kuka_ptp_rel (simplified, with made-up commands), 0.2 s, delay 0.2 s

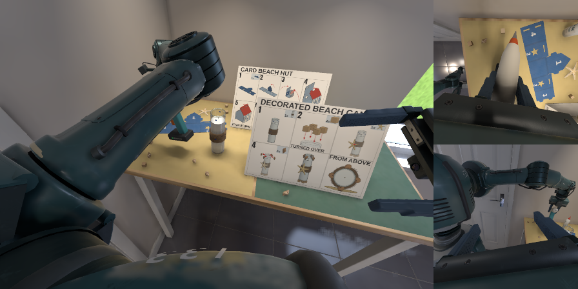R joints 42 40 -22 118 131 -76 120, 327 -70 399, -33 93 -16, 88 37 29, 110. L joints 101 -9 109 66 65 72 37, 545 460 206, -1 17 -98, 100 -2 -2, 38. Torso joints 473. Base. Camera 104 36 566, 65 32 -69, 44 -90 0

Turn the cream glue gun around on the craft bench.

L: PTP_REL {A1 -2.73, A2 0.04, A3 -2.02, A4 -2.74, A5 -1.08, A6 2.94, A7 13.07}
L: GRIP(31.8)
